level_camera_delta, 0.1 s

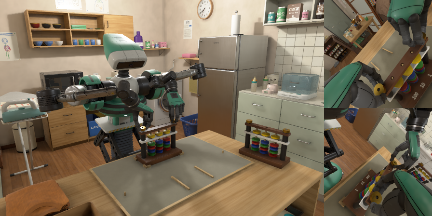R -98 369 992, -1 100 0, 69 1 72, 22, tips 14 29 124, 24 64 126, 6 66 125, -10 40 62, -21 39 56. L 47 368 1097, -1 100 1, -27 -1 96, 20, tips 17 -30 124, 24 -63 126, 6 -66 125, -10 -40 63, -21 -39 56. Base. Camera 557, 0 27 96, 100 2 0

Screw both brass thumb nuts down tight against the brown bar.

R500499500500555499485t503514496i498491497m500493498r500500497l500500499 L502499501499555500485t499485495i499508497m500508497r500500498l500500498 B500500500
